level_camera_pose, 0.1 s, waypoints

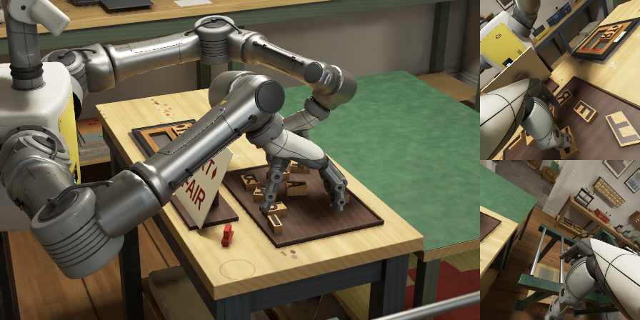R 100 662 1204, 0 100 0, 100 0 9, 104, tips 9 -10 133, 25 112 135, 7 113 135, -11 113 131. L 108 855 1752, -2 100 0, 100 2 10, 34, tips 13 -16 134, 16 -85 136, 7 -47 80, -11 -44 71. Base. Camera 928, 0 44 90, 100 0 0
R525666551500600500600500509104t500500500i500500500m500500500r500500500 L527714688498600500600502510034t500500500i500500500m500500500r500500500 B500500500

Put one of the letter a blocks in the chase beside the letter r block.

R525665551500600500600500509104 L533714682500600501600500507034r500500499
